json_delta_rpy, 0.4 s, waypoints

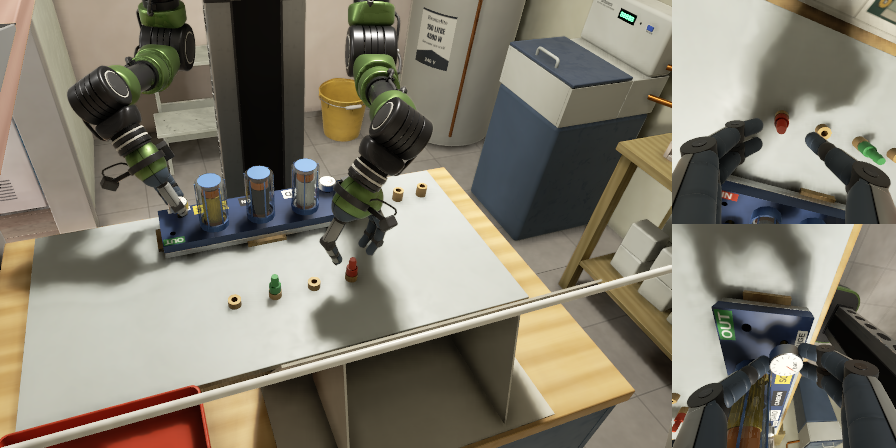R 423 -233 81, -14 30 -94, -95 -31 4, 28, tips 0 -22 145, 12 23 146, -12 23 146. L 619 58 85, 1 0 -100, 32 -95 0, 46, tips 0 32 146, 12 -31 147, -12 -31 147. Base. Camera 1239 -172 722, -72 23 -66, 26 96 5

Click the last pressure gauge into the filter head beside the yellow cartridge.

{"right": {"position": {"x": 0.4, "y": 0.5, "z": -8.4}, "grip": 0.11, "thumb": {"thumb_x": 0.0, "thumb_y": 14.7, "thumb_z": -4.9}, "index": {"index_x": 0.0, "index_y": -12.7, "index_z": -3.8}, "middle": {"middle_x": 0.0, "middle_y": -12.7, "middle_z": -3.8}}, "left": {"position": {"x": 0.2, "y": -0.2, "z": 0.3}, "rotation": {"roll": -0.1, "pitch": 0.2, "yaw": -0.8}, "grip": 0.37, "thumb": {"thumb_x": 0.0, "thumb_y": -0.1, "thumb_z": 0.0}, "index": {"index_x": 0.0, "index_y": -0.3, "index_z": 0.2}, "middle": {"middle_x": 0.0, "middle_y": 0.1, "middle_z": -0.1}}}
